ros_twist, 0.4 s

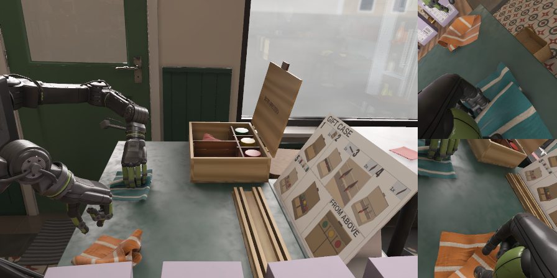R 421 -254 902, 0 1 -100, 77 64 0, 8, tips 15 30 124, 16 63 125, 6 44 74, -10 40 66, -22 39 60. L 449 75 816, 1 -2 -100, -1 100 -2, 26, tips 15 -21 125, 21 -61 126, 4 -64 125, -12 -59 122, -28 -61 110. Base. Camera 614 -832 1347, 9 92 -38, 100 -8 4

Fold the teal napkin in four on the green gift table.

right_twist: {linear: {x: 0.000, y: 0.000, z: 0.000}, angular: {x: 0.00, y: 0.00, z: 0.00}}
right_gripper: {position: 0.008}
right_thumb: {thumb_x: 0.000, thumb_y: 0.000, thumb_z: 0.000}
right_index: {index_x: 0.000, index_y: 0.000, index_z: 0.000}
right_middle: {middle_x: 0.000, middle_y: 0.000, middle_z: 0.000}
right_ring: {ring_x: 0.000, ring_y: 0.000, ring_z: 0.000}
right_little: {little_x: 0.000, little_y: 0.000, little_z: 0.000}
left_twist: {linear: {x: 0.000, y: 0.000, z: 0.000}, angular: {x: 0.00, y: 0.00, z: 0.00}}
left_gripper: {position: 0.009}
left_thumb: {thumb_x: -0.002, thumb_y: -0.016, thumb_z: 0.001}
left_index: {index_x: 0.000, index_y: 0.016, index_z: -0.001}
left_middle: {middle_x: 0.000, middle_y: 0.016, middle_z: 0.000}
left_ring: {ring_x: 0.000, ring_y: 0.016, ring_z: 0.000}
left_little: {little_x: 0.001, little_y: 0.020, little_z: -0.002}
cmd_vel: {linear: {x: 0.000, y: 0.000}, angular: {z: 0.000}}
